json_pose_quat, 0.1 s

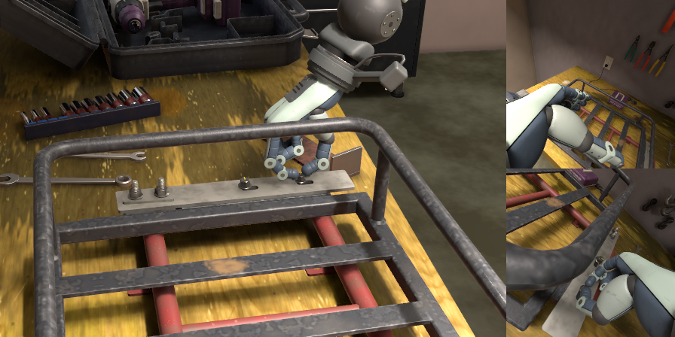R 526 -141 977, -1 21 -98, 91 -40 -9, 0, tips 15 30 91, 16 46 92, 5 38 52, -8 36 47. L 516 160 1351, 33 -78 -53, -86 -48 17, 81, tips 13 10 103, 18 -89 104, 3 -89 105, -11 -90 102. Camera 1046 505 1470, -50 -71 -50, -83 56 2
{"right": {"position": [0.526, -0.141, 0.977], "rotation": [0.092, -0.836, -0.539, -0.056], "gripper": 0.000, "thumb": [0.015, 0.030, 0.091], "index": [0.016, 0.046, 0.092], "middle": [0.005, 0.038, 0.052], "ring": [-0.008, 0.036, 0.047]}, "left": {"position": [0.516, 0.160, 1.351], "rotation": [0.309, 0.772, -0.409, 0.376], "gripper": 0.081, "thumb": [0.013, 0.010, 0.103], "index": [0.018, -0.089, 0.104], "middle": [0.003, -0.089, 0.105], "ring": [-0.011, -0.090, 0.102]}}

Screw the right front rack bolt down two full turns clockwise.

{"right": {"position": [0.524, -0.139, 0.973], "rotation": [0.092, -0.834, -0.542, -0.055], "thumb": [0.021, 0.055, 0.073], "index": [0.021, 0.023, 0.071]}, "left": {"position": [0.517, 0.160, 1.351]}}
